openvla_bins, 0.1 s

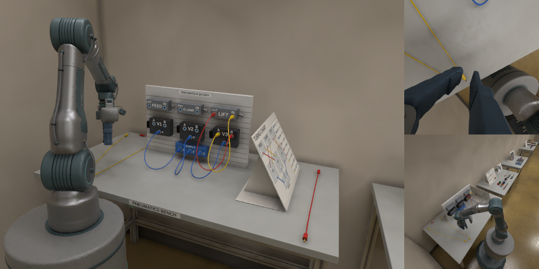R -406 33 1293, 2 100 5, 40 4 -92, 20. Base. Camera 593, 3 -95 -31

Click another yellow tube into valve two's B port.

117 135 126 128 108 119 56 128 128 128
